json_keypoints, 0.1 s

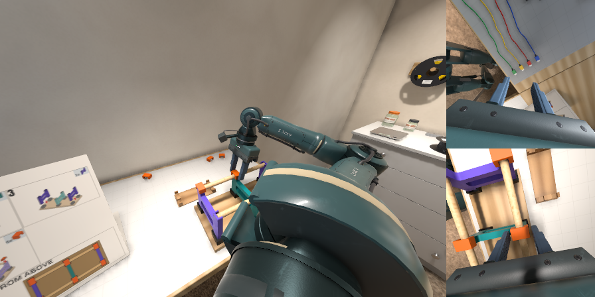R 250 -481 123, 11 19 -98, 86 -50 0, 45. L 319 301 227, 0 0 -100, 97 26 0, 45. Base. Head -60 29. Camera 75 -79 468, 44 -75 -49, -86 -50 0
{"right": {"points": [236.8, -503.5, 240.2, 221.9, -464.3, 123.2, 278.0, -497.0, 123.1]}, "left": {"points": [318.8, 300.4, 346.8, 350.3, 308.9, 226.8, 287.7, 292.1, 226.7]}, "base": [0.0, 0.0, 0.000], "head": [-1.044, 0.509]}

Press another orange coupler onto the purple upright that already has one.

{"right": {"points": [252.9, -497.3, 263.9, 237.1, -461.5, 145.9, 294.4, -491.8, 146.9]}, "left": {"points": [318.9, 300.5, 346.7, 350.4, 309.0, 226.7, 287.7, 292.1, 226.6]}, "head": [-1.042, 0.509]}
